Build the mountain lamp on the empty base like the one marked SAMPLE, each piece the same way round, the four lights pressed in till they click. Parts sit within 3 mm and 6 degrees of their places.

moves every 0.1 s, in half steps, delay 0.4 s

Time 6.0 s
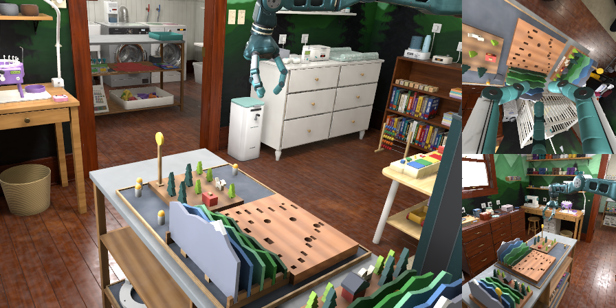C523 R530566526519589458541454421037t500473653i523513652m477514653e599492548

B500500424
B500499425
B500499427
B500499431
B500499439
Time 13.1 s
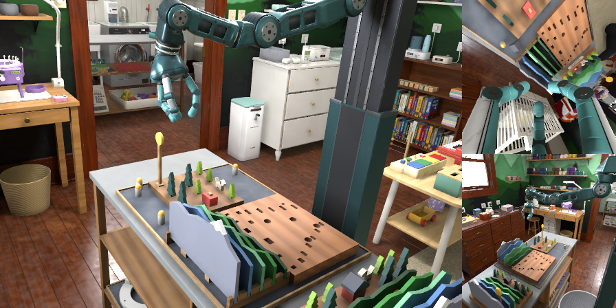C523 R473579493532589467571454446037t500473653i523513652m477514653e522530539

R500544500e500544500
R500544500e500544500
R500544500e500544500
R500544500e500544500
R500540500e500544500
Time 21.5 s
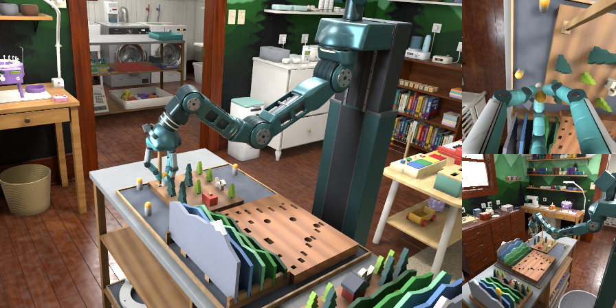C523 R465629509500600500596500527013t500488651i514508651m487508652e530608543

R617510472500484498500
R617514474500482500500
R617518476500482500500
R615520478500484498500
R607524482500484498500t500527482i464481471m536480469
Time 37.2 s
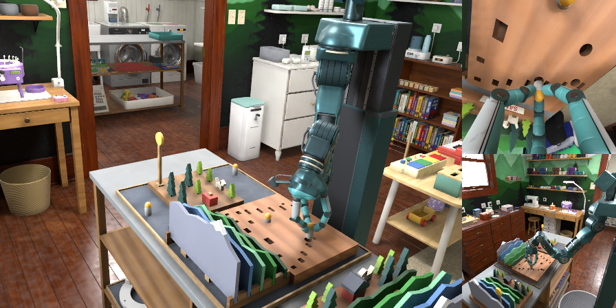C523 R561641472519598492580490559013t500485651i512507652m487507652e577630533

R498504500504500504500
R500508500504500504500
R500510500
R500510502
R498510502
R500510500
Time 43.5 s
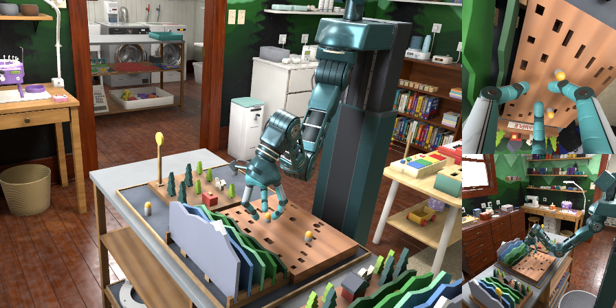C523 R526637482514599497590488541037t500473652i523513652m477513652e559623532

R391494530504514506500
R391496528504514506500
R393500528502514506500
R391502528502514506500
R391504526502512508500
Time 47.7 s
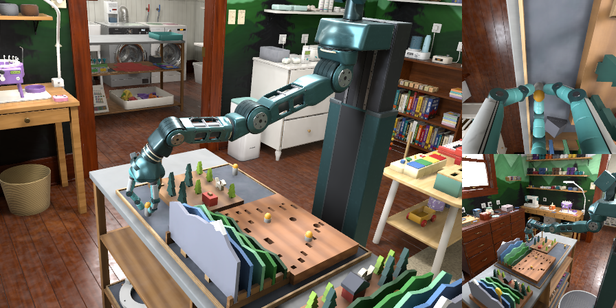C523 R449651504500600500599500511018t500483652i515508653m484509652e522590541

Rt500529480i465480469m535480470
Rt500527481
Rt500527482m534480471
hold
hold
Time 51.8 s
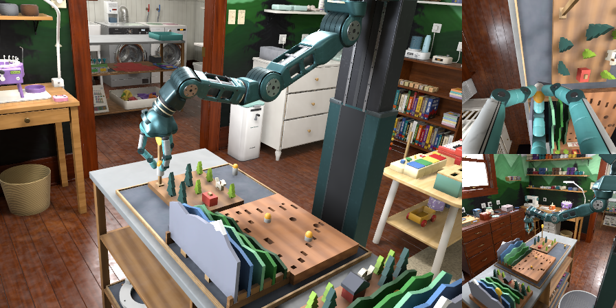C523 R463618501502600501600498503013t500486651i512507651m486508651e534572540

R612518492500508498500i465482471
R614518492500508500500i465482471
R614518492500508500500i465482471
R612518494500506500500i465482471
R612520496500506500500i465482471
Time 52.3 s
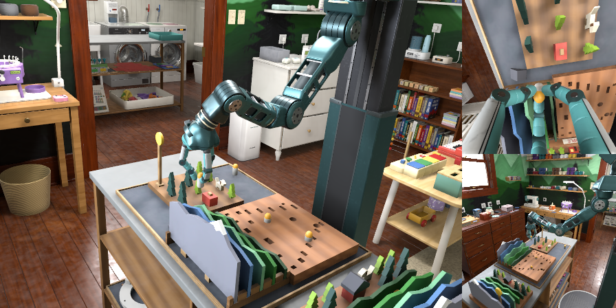C523 R493623497502600502600498494013t500486651i512507651m486508651e553589541

R612520496500506500500i465482471
R612522496500506500500i465482471
R610524498500504500500i465482471
R600526499500502500500i465482471
R586530499498502500500i465482471
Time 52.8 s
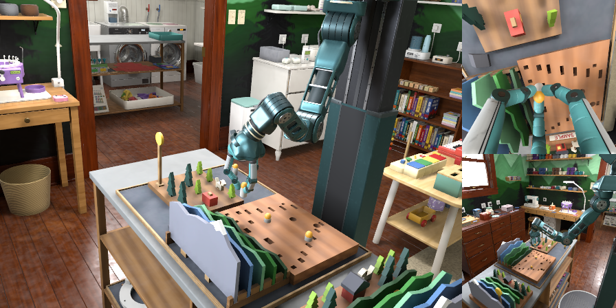C523 R520628496501600501599499488013t500486651i512507651m486508651e568598545

R566534500i465482471
R546538502i465482471
R526534501i465482471
R510528500i465482471
R502516500i465482471
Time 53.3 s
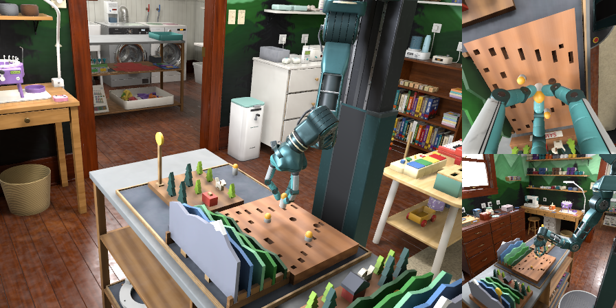C523 R550635495499600500599501484013t500486651i512507651m486508651e583605552

Ri465482471
Ri465482471
Ri465482471
Ri465483471
R500502502498500500500i465483471
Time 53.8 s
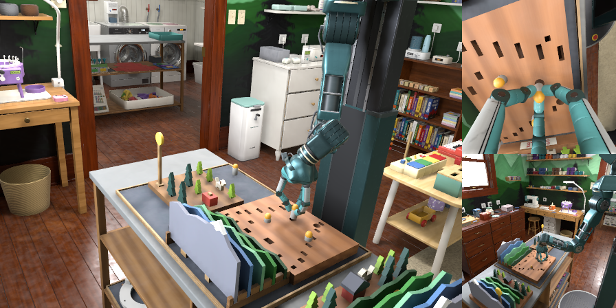C523 R555642496500600500599500484013t500486651i512507651m486508651e585606554

R500506504i465483471
R498506504498500498500i465483471
R498504502i465483471
R500506500i465483471
R502508500i465483471
R500510500i465483471
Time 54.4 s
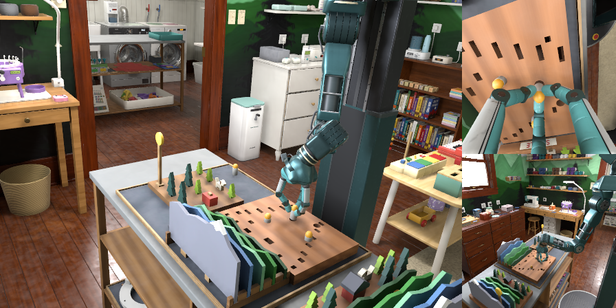C523 R555643496501600498599499484013t500486651i512507651m486508651e585606556

R500512500i465483471m535481470
R500512498i465483471
R500512498i465483471
R500514498i465483471
R500514498i465483472
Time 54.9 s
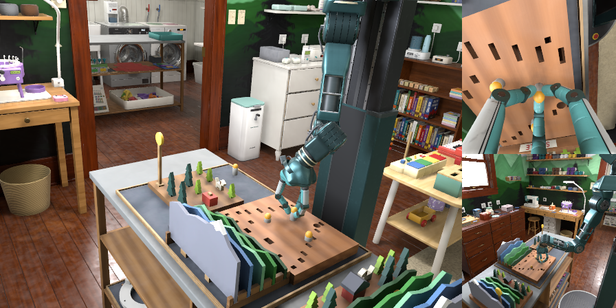C523 R555645497501600498599499484013t500486651i512507651m486508651e585606556

R500514498i465483472
R500516498i465483472m535481470
R500520498i465483472m535481470
R500522498i465483472m535481470
R500520498i465483472m535481470
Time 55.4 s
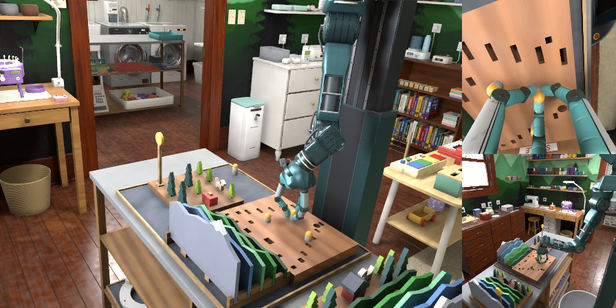C523 R555647497501600498599499484013t500486651i512507651m486508651e585606557

R500502498t500527482i466480470m534481472
hold
hold
hold
hold
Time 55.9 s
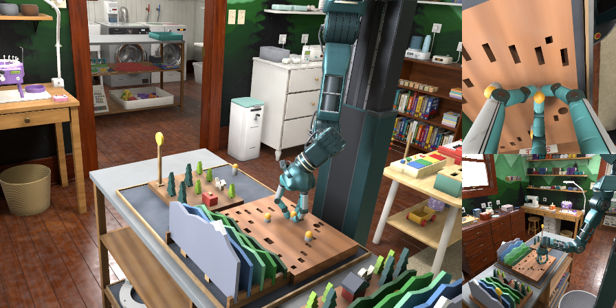C523 R555648497501600498599499484013t500486651i512507651m486508651e585607557

hold
Rt500516491i479488486m521488487
Rt500501499i498499499m502499499
Rt500499500i501500500m499500500
Rt500499500m499501500
Rt500499500i501501500m499501500
Rt500498500i502501500m498501500
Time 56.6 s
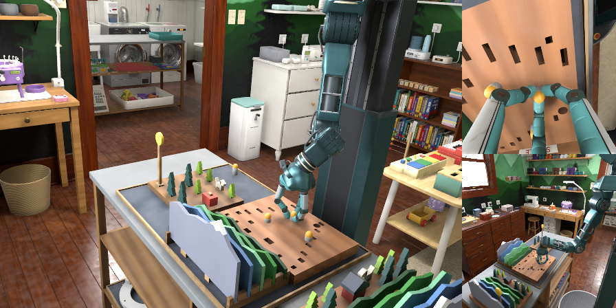C523 R555648497501600498599499484016t500484651i514508652m485509652e585607557

Rt500491500i509505500m493504500
Rt500487501i511506501m492504501
Rt500487502i512507502m493504501
Rt500489502i510506502m494503501
R500500502
R500492502t500498501i501501501m501499500
R500482500t500510497i487493496m513492495
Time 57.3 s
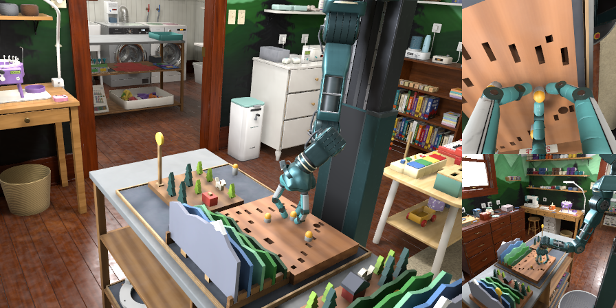C523 R555648496501600498599499484035t500474651i522513651m477513652e585606557

R498470500t500523492i473484487m526485487
R500472500t500529486i465480477m533481477
R500484500t500493503i509505504m490506504
hold
Rm482510509
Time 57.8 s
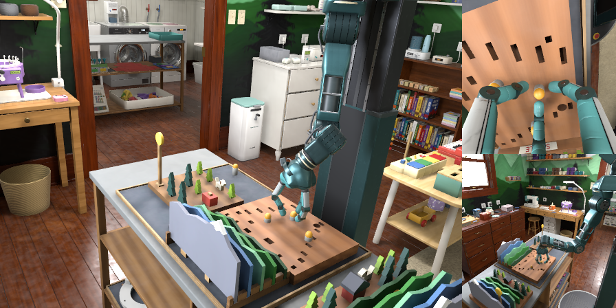C523 R555645496501600498599499484019t500479649i515508648m487508648e585606556

hold
R496498506500502500500
R485492520500506500500
R475486539500512500500
R464484557498516500500
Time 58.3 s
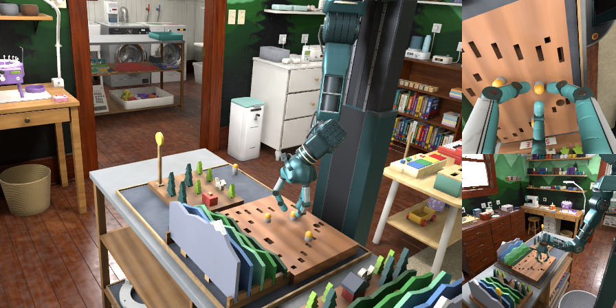C523 R555643496501600498599499484036t500473652i523513652m477513652e585606556

R455486573498520502500
R449490584500524502500
R447496594500528500500
R449500598500530500500
R449500600502530502500
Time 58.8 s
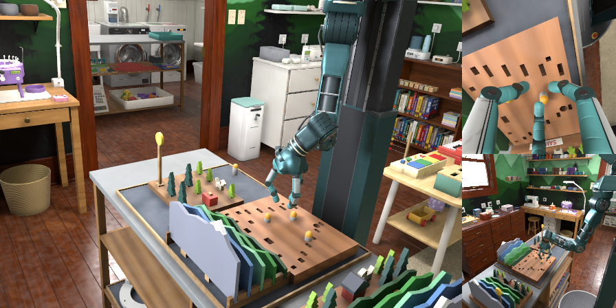C523 R548640506501600497597499474038t500473652i523513652m476514652e584607560

R450500602502532502500
R452500604502536500500
R452500604504538500500
R454498602504540500500
R454498602504542500500
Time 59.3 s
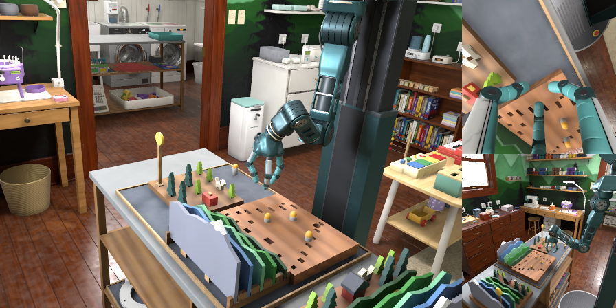C523 R533639535499600496585499447038t500473652i523513652m476514652e584610575

R457498601504540500500
R461500597504540500500
R465506587504536500500
R471512573502532500500
R478520553502524500500
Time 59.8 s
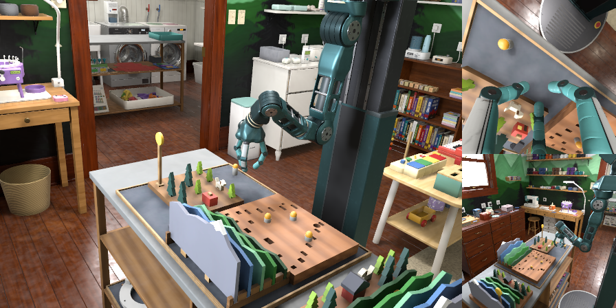C523 R521638563499600498559499420038t500473652i523513652m476514652e583611579

R487528534502516500500
R493524518502508500500
R498512508
hold
hold
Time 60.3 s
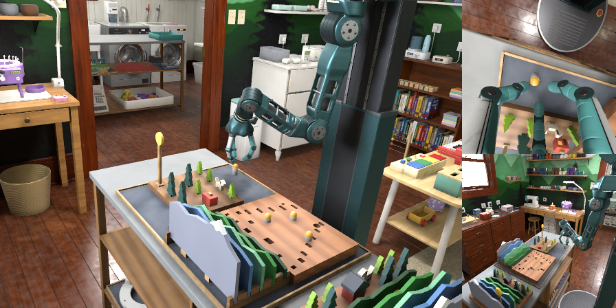C523 R515642580500600499538499407038t500473652i523513652m476514652e580610581

R500510500
R500518500
R500524500
R500526498
R500520498
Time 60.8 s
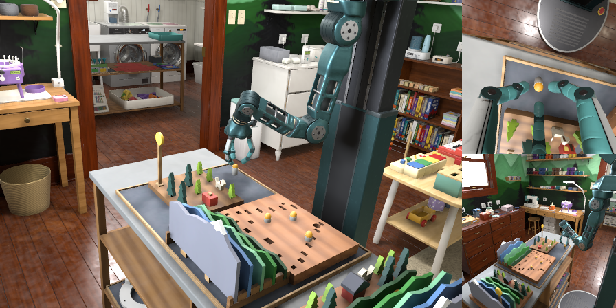C523 R514645581500600500536500407038t500473652i523513652m476514652e580610581

R500514500
R500508500
R500506500
hold
hold
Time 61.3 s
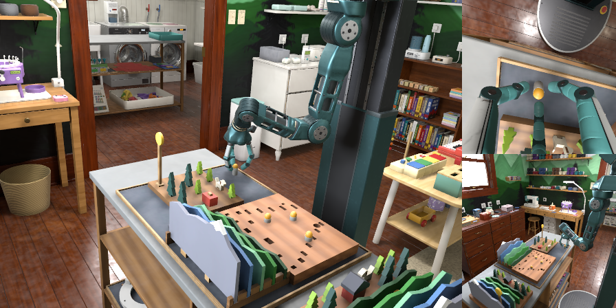C523 R514650581500600500536500407038t500473652i523513652m476514652e582611582

hold
Rt500504500i496498500m504498500
hold
Rt500504500i496498500m504498500
Rt500504500i496498500m504498500
Rt500504500i496498500m504498500
Rt500504500i496498500m504498500
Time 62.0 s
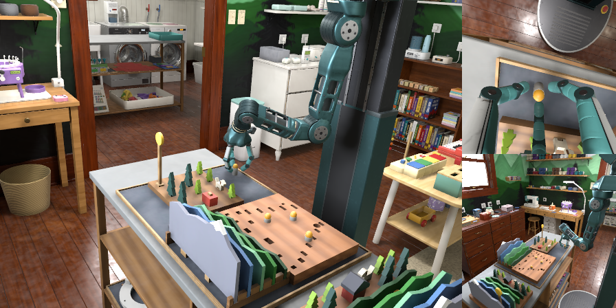C523 R514651581500600500536500407034t500475652i522513652m478513652e582611582

Rt500504500i496498500m504498500
Rt500504500i496498500m504498500
Rt500504500i496498500m504497500
Rt500499500i499500500m502499500
Rt500511495i486492492m514492492
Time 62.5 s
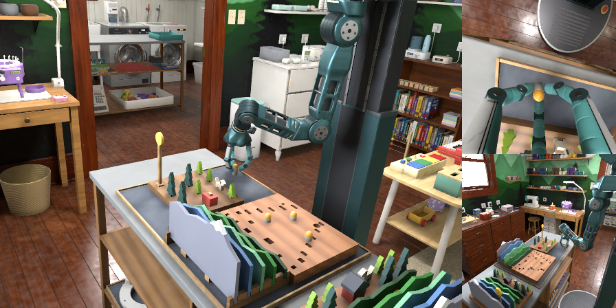C523 R514651581500600500536500407022t500481652i516509652m483510652e582611582

Rt500522487i473484480m527484480
Rt500530480i464479468m536479468
Rt500529481i465480470m535480470
Rt500528482i466480471
hold
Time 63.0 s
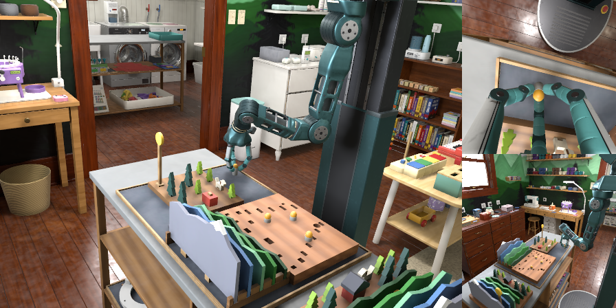C523 R514651581500600500536500407015t500484652i513508652m487508652e582611582

hold
R502484498500502502500
R502470494498506504500
R507470484492512508500
R511478474486518512500
R517490463479526515500
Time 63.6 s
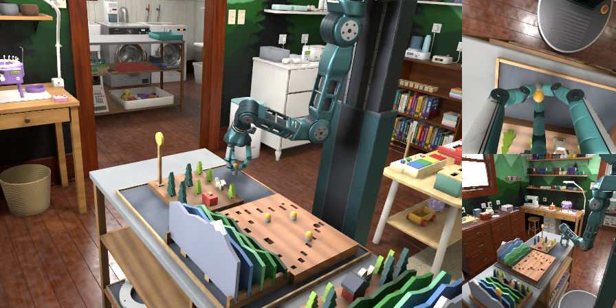C523 R514650581499600500535500406013t500485651i513507651m487507652e582611582

R520500455473532517500
R524506451469534519500
R526510449467536517500
R526512449467538515500
R526510451468538511500
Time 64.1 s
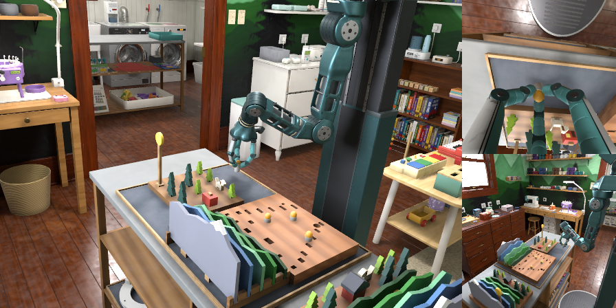C523 R517645573486598486517489402013t500485651i513507651m487507652e587611583

R528508451466536507500
R528504451466536505500
R528502451468538501500
R528498451468538499500
R528494453468538497500
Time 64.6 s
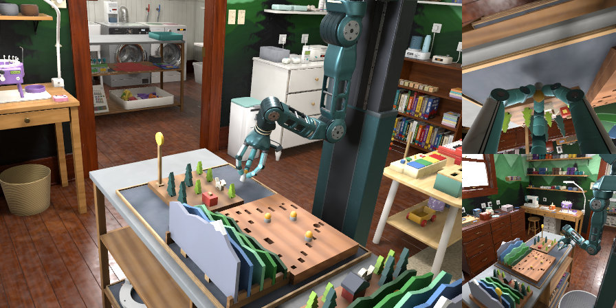C523 R524648558465588467486460409013t500485651i513507651m487507652e599611588

R528492453468538493500
R528490453468538491500
R528488453470538487500
R528484455472536485500
R528482453475536483500
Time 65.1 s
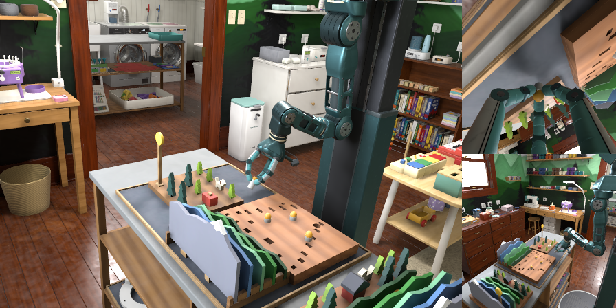C523 R531647545452577458457438435013t500485651i512507651m487507652e604610593

R530484453477534481500
R530484453479534479500
R532486453481534475500
R532488451485534473500
R532490449489532472500
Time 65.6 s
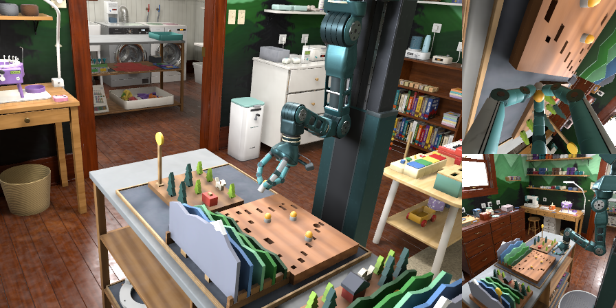C523 R539643532448574457431434470013t500485651i512507651m487507652e602610595

R536490447491532470500
R538490447493532468500
R538488445497532468500
R538488443501532466500
R540488441505532464500
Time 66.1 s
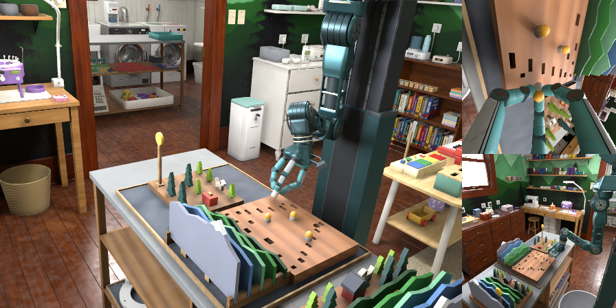C523 R548640519454581464413451503013t500485651i512507651m487507652e595611590

R544486435509530462500
R546488432515528461500
R544494433519522461500
R540500441523516465500
R532512455521510473500
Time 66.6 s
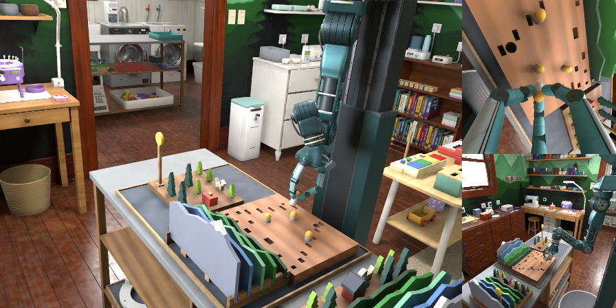C523 R560637503472593478407480530013t500485651i512507651m487507652e585610574

R521524471517504481500
R512528486508502490500
R504526494502500496500
R502518500
hold
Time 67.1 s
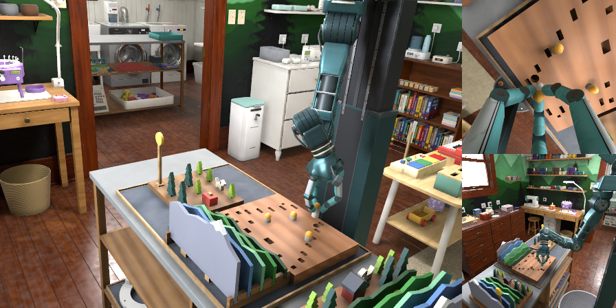C523 R570639490498600499409499540013t500485651i512507651m487507652e579605555

hold
hold
R498500500
R498504500502500498500
R498508500
R498510500
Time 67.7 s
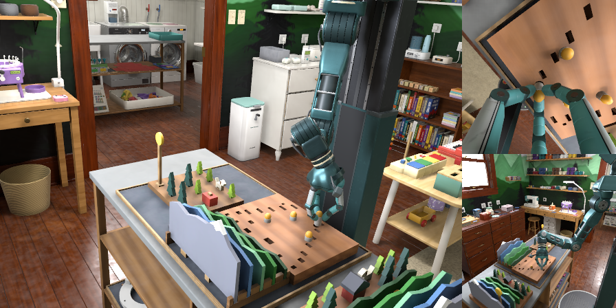C523 R571643489500600500409500540013t500485651i512507651m487507652e579605555

R500510500
R500510500
R500510500
R500512500
R500514500
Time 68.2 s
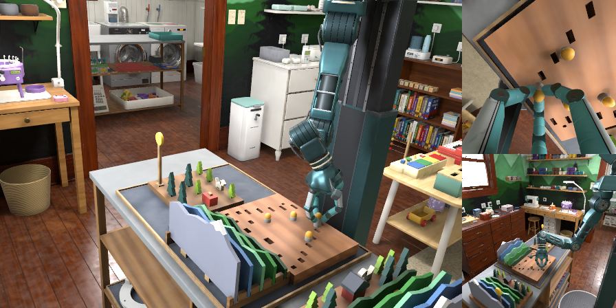C523 R571645489501600501409500541013t500485651i512507651m487507652e578605554

R500516500
R500514500
R500516500
R500520500
R500522500
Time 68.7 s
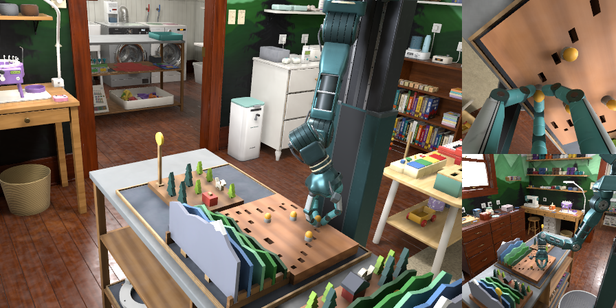C523 R571647489501600501409500540013t500485651i512507651m487507651e579605555

R500520498
R500522500i467480472m534479470
R500502498
hold
hold
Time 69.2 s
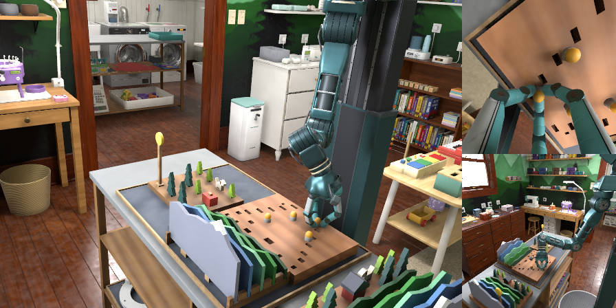C523 R571648489501600501409500540013t500485651i512507651m487507651e579605555

hold
hold
hold
R500500498
hold
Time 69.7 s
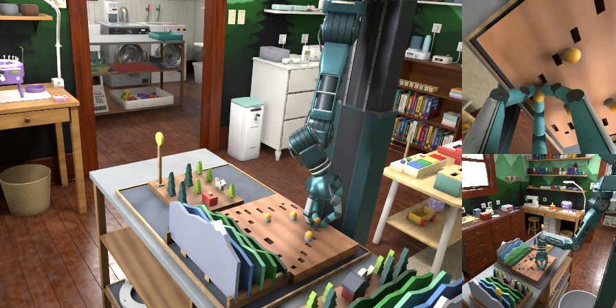C523 R571648489501600501409500540013t500485651i512507651m487507651e579605555

hold
hold
R500500500
hold
hold
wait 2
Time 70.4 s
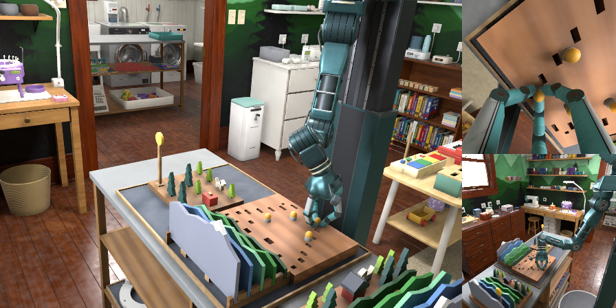C523 R571648489501600501409500540013t500485651i512507651m487507651e579605555

Rt500515492i481489488m519489488
Rt500501500i499500500m501500500
Rt500499500i501500500m499500500
Rt500499500i501501500m499500500
Rt500498499i501501499m499500499
Rt500498499i501501499m499501499
Rt500491500i508505500m492505500
Ri509505501m490506501
Rt500494501i507504501m493504501
hold
R500496500t500499501i503501501
R498490500
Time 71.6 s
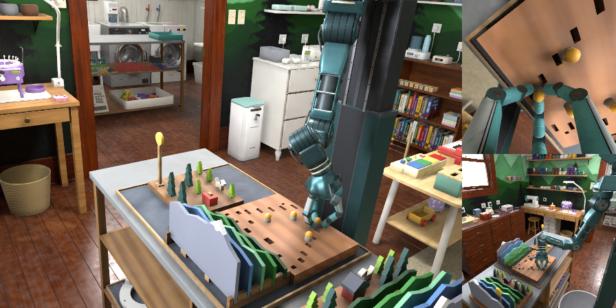C523 R571648489501600501409500540023t500479651i517510651m483510651e579605555

R498482500
R500472500i500500501
R500474500i499500500
R500486500
hold
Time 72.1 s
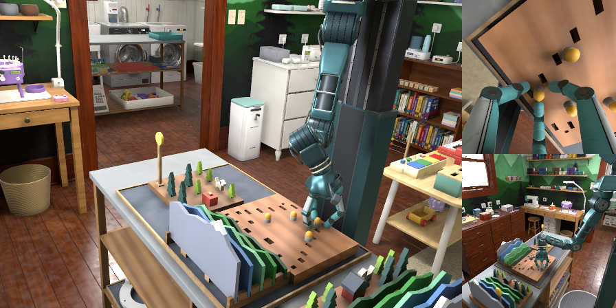C523 R571647489501600501409500540038t500473653i524514652m476514652e579605555

hold
hold
R484492501500504500500t500495500i505503500m495503500
R466482505500510500500t500493500i506503500m494503500
R444478508500516498500
R427480514498518498500
